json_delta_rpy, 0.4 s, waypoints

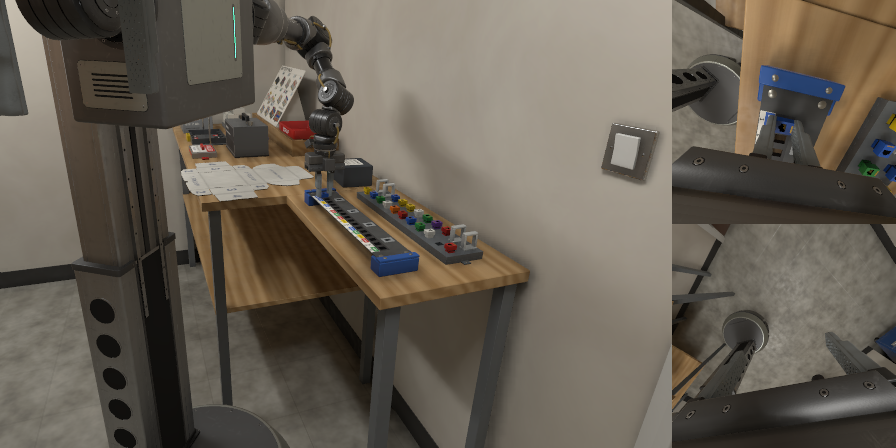R 328 -560 448, 0 0 -100, 0 -100 0, 110. L 220 466 49, 0 0 -100, 82 58 0, 22. Base. Camera 558 -823 479, -21 91 -37, 97 24 3

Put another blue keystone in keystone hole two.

{"right": {"position": {"x": 0.8, "y": -0.2, "z": -0.5}}, "left": {"position": {"x": 0.2, "y": -0.9, "z": 6.6}, "rotation": {"roll": -0.1, "pitch": 0.1, "yaw": 0.0}, "grip": 0.34}, "base": {"forward": -0.1, "left": 0.0, "turn_left": 0.0}}
